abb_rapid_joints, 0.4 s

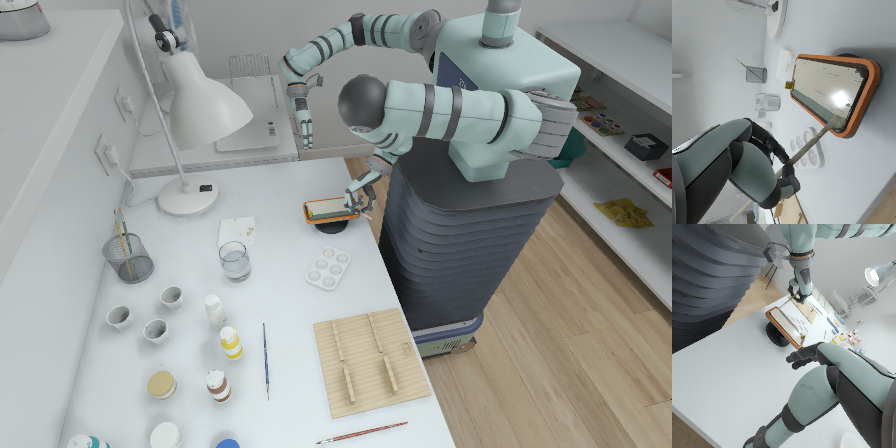R joints 40 73 -40 109 127 -74 -38, 416 -247 126, 0 0 -100, -1 100 0, 81, tips 13 -16 101, 18 94 102, 3 95 103. L joints 109 11 -116 122 109 -122 169, 328 84 99, 0 58 -81, -100 0 0, 0, tips 15 -30 91, 16 -45 91, 5 -38 54. Torso joints 229. Base. Camera 546 694 756, -17 -66 -73, -98 21 4
T_ROB_R: MoveAbsJ [39.7,73.2,-40.0,108.8,127.0,-74.2,-38.3], vmax, fine, tool0;
T_ROB_R: g_MoveTo 80.6;
T_ROB_R: Set_thumb [12.5,-15.8,100.8];
T_ROB_R: Set_index [17.7,94.0,101.8];
T_ROB_R: Set_middle [3.3,94.5,102.9];
T_ROB_L: MoveAbsJ [108.9,10.9,-116.2,122.5,109.1,-121.9,169.2], vmax, fine, tool0;
T_ROB_L: g_MoveTo 0.0;
T_ROB_L: Set_thumb [14.5,-30.2,90.8];
T_ROB_L: Set_index [15.9,-44.6,91.4];
T_ROB_L: Set_middle [5.3,-37.6,54.1];
Set_torso [228.7];
Set_base [0.0,0.0,0.0];

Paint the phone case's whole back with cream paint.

T_ROB_R: MoveAbsJ [39.7,73.1,-40.1,108.8,126.9,-74.2,-38.3], vmax, fine, tool0;
T_ROB_R: Set_thumb [12.6,-15.8,100.8];
T_ROB_R: Set_index [17.6,94.8,101.8];
T_ROB_R: Set_middle [3.3,94.7,102.9];
T_ROB_L: MoveAbsJ [106.2,15.6,-114.9,118.6,105.6,-122.2,161.6], vmax, fine, tool0;
T_ROB_L: Set_thumb [14.7,-33.9,89.5];
T_ROB_L: Set_index [16.6,-41.3,89.2];
T_ROB_L: Set_middle [5.3,-37.7,54.1];
